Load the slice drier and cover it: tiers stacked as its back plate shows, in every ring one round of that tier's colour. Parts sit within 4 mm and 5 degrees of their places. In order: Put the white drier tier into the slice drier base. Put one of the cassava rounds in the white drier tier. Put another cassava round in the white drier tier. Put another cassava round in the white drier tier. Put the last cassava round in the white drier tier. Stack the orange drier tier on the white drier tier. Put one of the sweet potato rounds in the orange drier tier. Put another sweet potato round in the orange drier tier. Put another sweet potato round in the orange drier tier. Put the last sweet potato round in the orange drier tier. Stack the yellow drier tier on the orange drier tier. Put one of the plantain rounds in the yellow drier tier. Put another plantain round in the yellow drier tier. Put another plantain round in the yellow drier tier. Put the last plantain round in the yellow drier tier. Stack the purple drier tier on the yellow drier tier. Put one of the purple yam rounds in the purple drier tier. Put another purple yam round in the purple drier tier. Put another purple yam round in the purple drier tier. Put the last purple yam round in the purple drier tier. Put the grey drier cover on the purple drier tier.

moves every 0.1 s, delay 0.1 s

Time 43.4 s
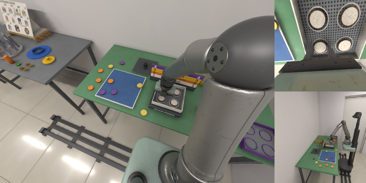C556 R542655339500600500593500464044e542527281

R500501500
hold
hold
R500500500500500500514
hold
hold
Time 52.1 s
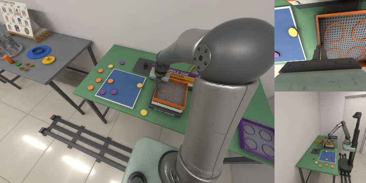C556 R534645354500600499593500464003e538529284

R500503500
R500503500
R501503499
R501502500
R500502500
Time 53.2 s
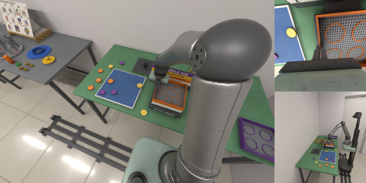C556 R534648354500600499593499464003e538530286

R500500500500500500540
R500500500500500500540
R500500500500500500516
hold
hold
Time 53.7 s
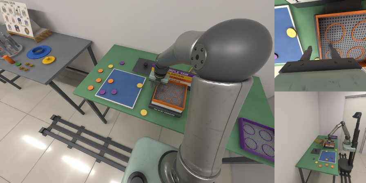C556 R534648354500600499593500464058e538530286

R500496500
R500490500
R500483500
R500476500
R500477500
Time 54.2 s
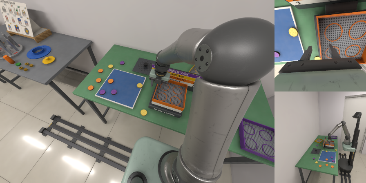C556 R534642354500600499593500464058e538528283

R500483500
R500490500
R500495500
hold
hold
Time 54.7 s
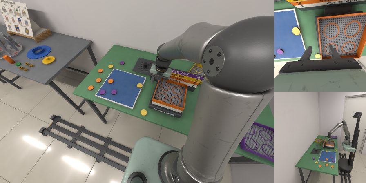C556 R534635354500600499593500464058e539526279

hold
B500509500
B500525500
B500540500
B500548500
B500547500
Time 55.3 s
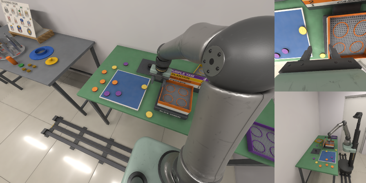C556 R534635354500600499593500464058e542526278

B500538500
B500523500
hold
hold
hold
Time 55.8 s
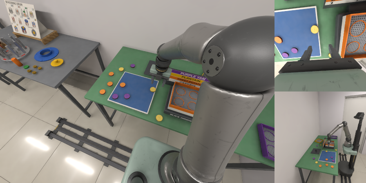C556 R534635353500600499593499464058e539526279

hold
hold
hold
R493502505
R484504510500499500500
R473507517501497499500
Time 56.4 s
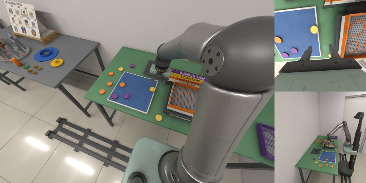C556 R534636354500600499593500464058e539527280

R465509523503496499500
R460511526504494499500
R458511527505492499500
R458511528505491499500
R458511529505492499500
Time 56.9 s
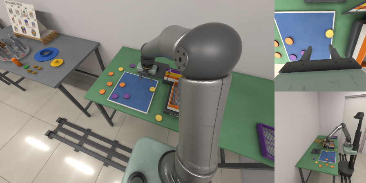C556 R514641367502600505596499473058e530533290

R457512529505492499500
R457511528506491500500
R457511528506491500500
R458511528505491500500
R457511528505491500500
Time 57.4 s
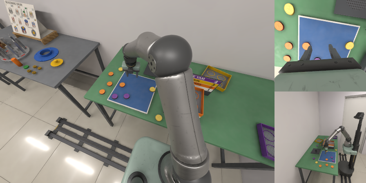C556 R490647383502599514599500489058e519544301

R458511528506491500500
R457511528506491501500
R456511528506492501500
R457510529505492501500
R457510528505492501500
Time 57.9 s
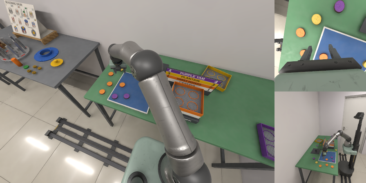C556 R466653398498597524600500506058e507561311

R462510526504494500500
R466509522503496500500
R475507516
R484504511
R491502506
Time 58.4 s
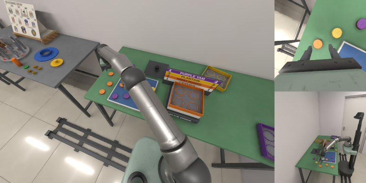C556 R448658410496596529599500516058e497586319

R495502503
hold
R499500501
hold
hold
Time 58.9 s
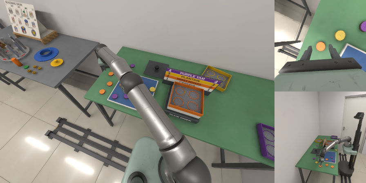C556 R444659413495596529599500516058e495593320

R500506500
R500514499
R500521499
R500523500
R500520500
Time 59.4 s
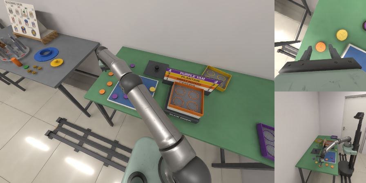C556 R444664413495596529599500516058e495594320

R500514500
R500507500
R500504500
R500502500
hold
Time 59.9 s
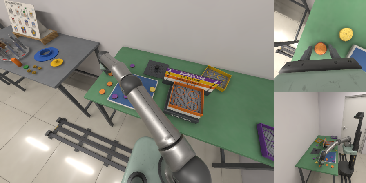C556 R444671413495595529599500516058e495598321

hold
hold
R500500500500500500483
hold
hold
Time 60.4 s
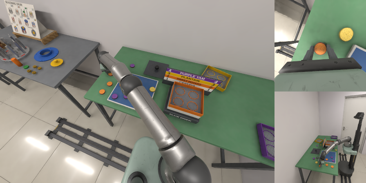C556 R444671413495596529599500516044e495598321

hold
R501495500
R502487499
R510481496
R523478490500501500500
R536478484500503500500
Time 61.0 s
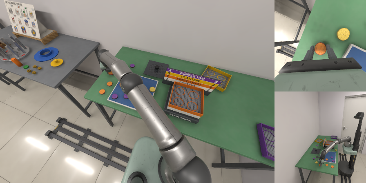C556 R446667412495596529599500516043e496591320

R544481479500504500500
R547485478500506500500
R548487478499508500500
R549489478499509500500
R549489478499509500500
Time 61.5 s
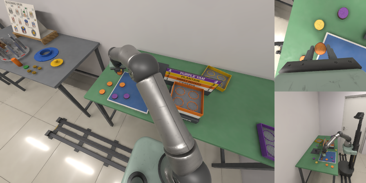C556 R469657401498595530600500506043e508561311

R548489478499509499500
R548490478499509499500
R548490477500509500500
R549489478500509500500
R548489478499509499500
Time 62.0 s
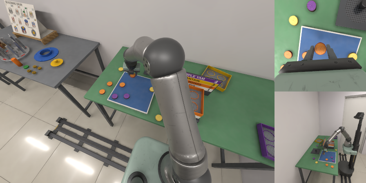C556 R496651389503595530599501489043e519544300

R548489478499509499500
R548489478500509500500
R548489478500509500500
R548489479499509500500
R548489478499509500500
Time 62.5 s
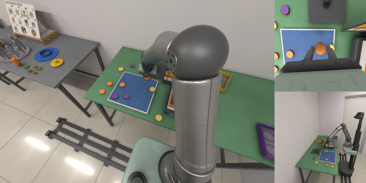C556 R523645376508595529596501472043e529533289

R548489478500508500500
R548489478500508499500
R548489478499509499500
R548489478499509500500
R548489478500509500500
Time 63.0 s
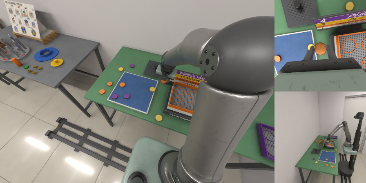C556 R549638364513596527590500457043e539526278

R548490478500509500500
R547491478500508500500
R548493478500507499500
R548498478500505499500
R548505479
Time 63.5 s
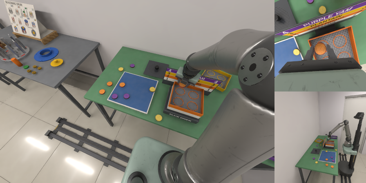C556 R576633351517595525582500443043e546522268

R541515481
R528527487
R515530493
R506525497
R501515499
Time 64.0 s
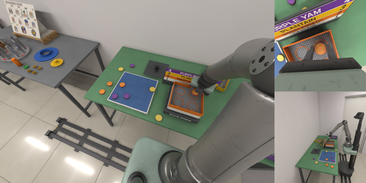C556 R594643343517595524581500442043e553524272

R499509501
R499505501
R500501500
hold
hold
R500501500499500500515
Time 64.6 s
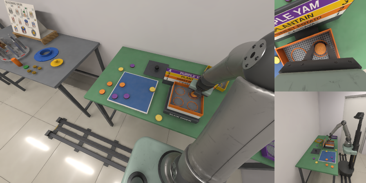C556 R595648343518595524581500442043e554525276

hold
hold
hold
R500495500
R500486500
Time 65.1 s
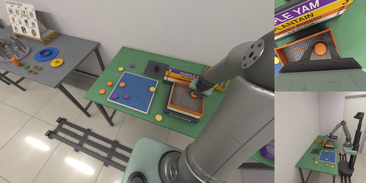C556 R595648343518596524581499442058e554525276

R493477502
R482471505
R470474510500500501500
R459484513499499501500
R452495515498498501500
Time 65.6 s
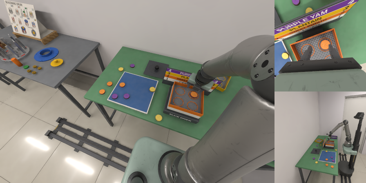C556 R587636345517596524581500442058e549522268

R449501515497497502500
R449506514496496503500
R450508514496496503500
R450509515497496503500
R450509515497496503500e482507518
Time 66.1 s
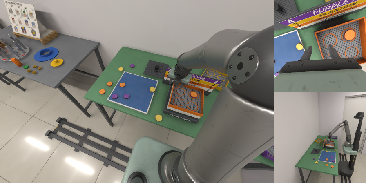C556 R563636352513597519584500446058e543523272

R450509514496496502500e481509519
R450509514496496502500
R451509514497496502500
R450509514497497503500
R449509514496497503500
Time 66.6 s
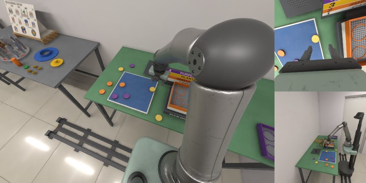C556 R532642361507599513588500453058e533528282

R451509515496496502500
R450509514496496502500
R450509514497496502500
R451509515497496502500
R451509514496496502500
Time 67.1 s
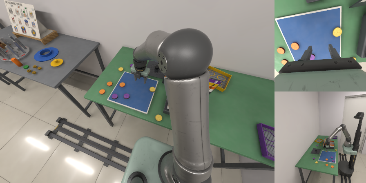C556 R507646368503600506591500458058e523537294

R451509514496497502500
R452509514498498502500
R457508513499498501500
R466506510
R478507507
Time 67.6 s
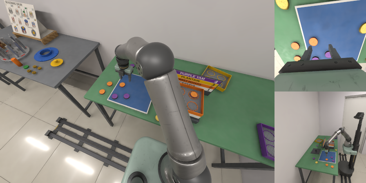C556 R478651377500600500593500464058e512551304

R490510503
R498510501
R500507500
R500504500
hold
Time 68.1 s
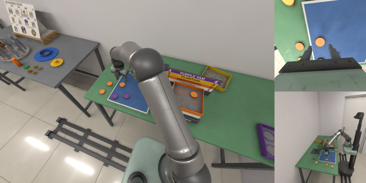C556 R472656379500600500593500464058e508555307

hold
hold
R499506500
R499514500
R499521500
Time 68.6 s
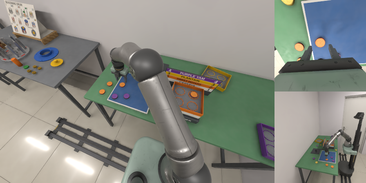C556 R472658379500600500593500464058e508556308

R500524500
R500520500
R500513500
R500507500
R500504500
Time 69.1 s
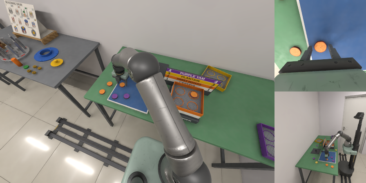C556 R472668379500600500593500464058e506561310

hold
hold
hold
R500500500500500500484
hold
hold
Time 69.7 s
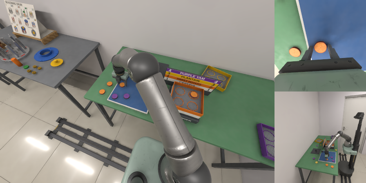C556 R472669379500600500593500464044e506561311

hold
R501496499
R502487499
R510479497
R525475494
R538476490
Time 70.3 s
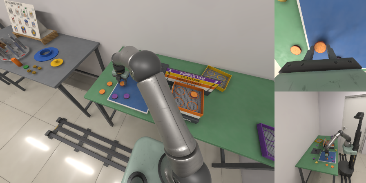C556 R474664378500600500593500464043e508558309

R545478487
R549481486
R550482487
R549483486
R549484486
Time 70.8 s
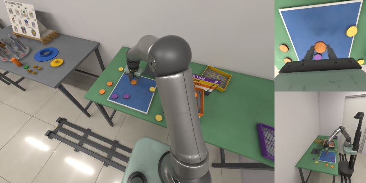C556 R498652371500600500593501464043e522542300

R550485487
R551485487
R550485486
R550484486
R550484486
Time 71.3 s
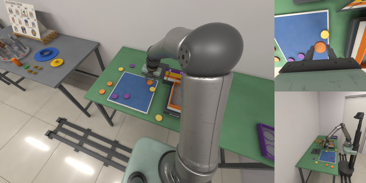C556 R526643364500600500593501464043e535532290

R549485486
R550486486
R551488486
R551493486
R550499486
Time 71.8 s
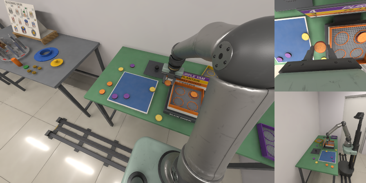C556 R554635356500600500593500464043e545527281

R544510488
R531524491
R517529496e504508516
R507525498e501507515
R501516500e501505510
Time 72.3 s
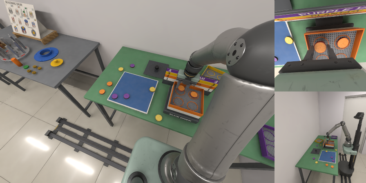C556 R574643350500600500593500464043e551528283

R500509500500500500500e501503506
R500504500
R500502500
hold
hold
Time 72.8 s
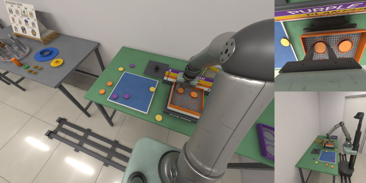C556 R574648350500600500593500464043e552530286

R500500500500500500515
hold
hold
hold
R500495500
R499487500
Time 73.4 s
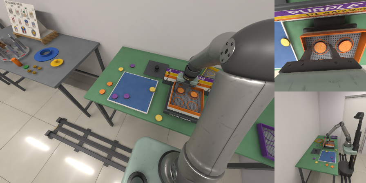C556 R574648350500600500593500464058e552530286

R495476501
R487465503
R474466507
R461477510
R453490513
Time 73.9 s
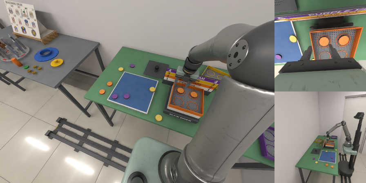C556 R568635352500600500593500464058e549526279

R450500513
R449507513
R449511513
R450512513
R451513513
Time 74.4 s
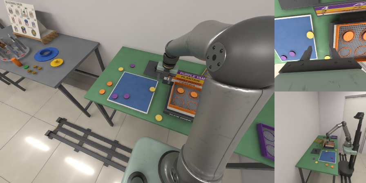C556 R541635359500600500593500464058e541528282

R451513513
R450513513
R450513513
R451513512
R450513512
